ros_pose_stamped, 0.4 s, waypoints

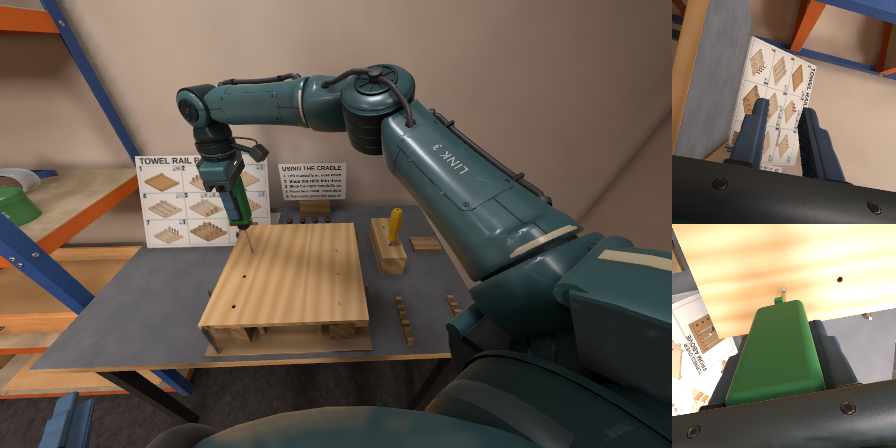R 584 -82 253, 1 0 -100, -88 47 -1, 42. L 393 236 112, 100 -2 -2, 2 1 100, 26. Base. Head -32 38. Camera 100 -46 541, 67 -42 -62, -53 -85 0
right_pose: {position: {x: 0.5844, y: -0.0823, z: 0.2532}, orientation: {x: -0.515, y: 0.857, z: -0.003, w: 0.002}}
right_gripper: {position: 0.0419}
left_pose: {position: {x: 0.3935, y: 0.2360, z: 0.1119}, orientation: {x: 0.506, y: 0.502, z: 0.488, w: 0.504}}
left_gripper: {position: 0.0260}
base: {forward: 0.0000, left: 0.0000, turn_left: 0.000}
head: {pan: -0.559, tilt: 0.665}

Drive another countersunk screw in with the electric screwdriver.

right_pose: {position: {x: 0.5874, y: -0.1131, z: 0.2693}, orientation: {x: -0.508, y: 0.862, z: -0.001, w: 0.001}}
right_gripper: {position: 0.0319}
left_pose: {position: {x: 0.3947, y: 0.2359, z: 0.1112}, orientation: {x: 0.506, y: 0.502, z: 0.488, w: 0.504}}
base: {forward: -0.0001, left: 0.0000, turn_left: 0.000}
